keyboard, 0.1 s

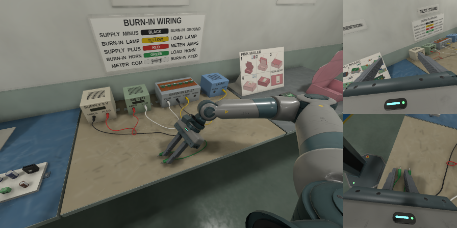R -14 515 324, -59 75 -31, -47 0 88, 29. L -626 216 83, 4 7 100, 99 11 -5, 128. Base. Head -22 40. Camera 543, 0 65 76, 100 0 0

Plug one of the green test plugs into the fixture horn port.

R> f1
